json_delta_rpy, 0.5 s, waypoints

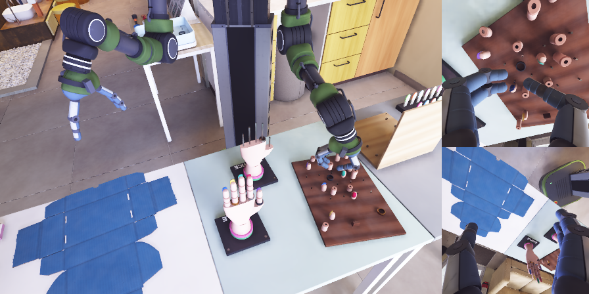R 565 -269 353, 0 0 -100, -94 35 0, 126, tips 0 -75 146, 12 74 147, -12 74 147. L 390 388 70, -4 -14 -99, 20 97 -14, 23, tips 0 21 129, 12 -20 131, -12 -20 131. Base. Camera 1031 237 792, -67 -24 -71, -24 97 -10

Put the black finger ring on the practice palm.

{"right": {"position": {"x": -0.2, "y": -0.1, "z": -0.1}}, "left": {"position": {"x": -0.8, "y": 5.2, "z": -59.2}, "rotation": {"roll": 0.5, "pitch": -0.2, "yaw": -0.8}, "thumb": {"thumb_x": 0.0, "thumb_y": 0.1, "thumb_z": -0.1}, "index": {"index_x": 0.0, "index_y": 0.6, "index_z": -0.1}, "middle": {"middle_x": 0.0, "middle_y": 0.4, "middle_z": -0.1}}, "base": {"forward": 0.0, "left": -0.1, "turn_left": 0.0}}
